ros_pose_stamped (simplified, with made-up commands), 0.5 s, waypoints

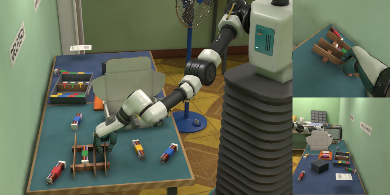R 734 -139 26, 8 -5 -100, 85 -52 10, 0, tips 13 42 124, 19 54 125, 5 54 125, -10 40 60, -21 40 54. Base. Camera 1375 939 881, -54 -71 -46, -79 61 -1
pose: {position: {x: 0.7343, y: -0.1387, z: 0.0264}, orientation: {x: 0.870, y: 0.490, z: 0.025, w: 0.042}}
gripper: {position: 0.0000}
thumb: {thumb_x: 0.0133, thumb_y: 0.0420, thumb_z: 0.1242}
index: {index_x: 0.0195, index_y: 0.0537, index_z: 0.1249}
middle: {middle_x: 0.0045, middle_y: 0.0537, middle_z: 0.1249}
ring: {ring_x: -0.0095, ring_y: 0.0401, ring_z: 0.0596}
little: {little_x: -0.0212, little_y: 0.0398, little_z: 0.0537}
base: {forward: 0.0000, left: 0.0000, turn_left: 0.000}

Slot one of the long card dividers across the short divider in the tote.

pose: {position: {x: 0.7335, y: -0.1410, z: 0.0265}, orientation: {x: 0.871, y: 0.489, z: 0.025, w: 0.042}}
thumb: {thumb_x: 0.0202, thumb_y: 0.0772, thumb_z: 0.1048}
index: {index_x: 0.0195, index_y: 0.0357, index_z: 0.1169}
middle: {middle_x: 0.0049, middle_y: 0.0370, middle_z: 0.1148}
ring: {ring_x: -0.0105, ring_y: 0.0418, ring_z: 0.0568}
little: {little_x: -0.0211, little_y: 0.0407, little_z: 0.0521}
base: {forward: 0.0001, left: -0.0003, turn_left: 0.000}
